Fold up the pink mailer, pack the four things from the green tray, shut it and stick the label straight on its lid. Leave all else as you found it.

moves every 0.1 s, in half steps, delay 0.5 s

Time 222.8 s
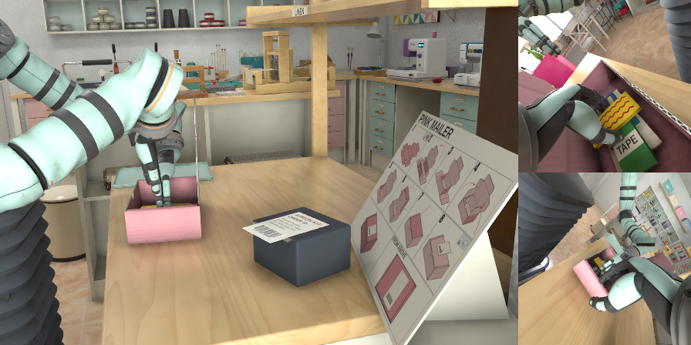C515 R455556443505599511468491594029t513519604i517560605m504560605e412540373 L449583492500600500488500599049t513492605i518430605m504430605e395547565

L497420511500504500500e522464515
R497488505496492499500 L496420526502512500500
R496472516489480499500 L494430543504526501500
R495460522485470498500 L493440555506534500500
R496458524483468498500 L495446561506536500500
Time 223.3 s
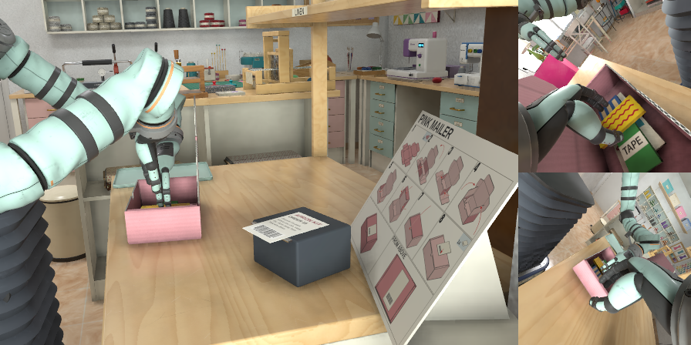C515 R455556443505599511468491594029t513519604i517560605m504560605e412540373 L449577493500600500488500599049t513492605i518430605m504430605e397545566

R496458524481468499500 L493448564506538500500
R497458521483468498500 L493448562506538499500
R501462520487468497500 L492448560506536499500
R505472521491466498500 L494450559506536500500
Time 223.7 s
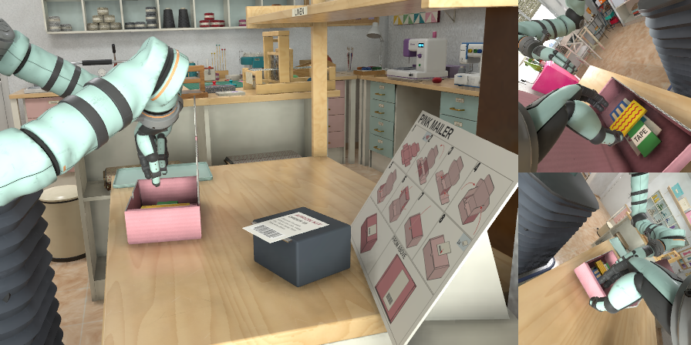C515 R455553445505600506458497591029t513519604i517560605m504560605e416537374 L448561499501600503502497600049t513492605i518430605m504430605e401536571

R512478522493464496500 L500456551506536500500
R515482521497464495500 L507466537506538499500
R517484520497464495500e525482543 L512476524507538496500
R517484518497464495500e525478543 L516480515507536496500
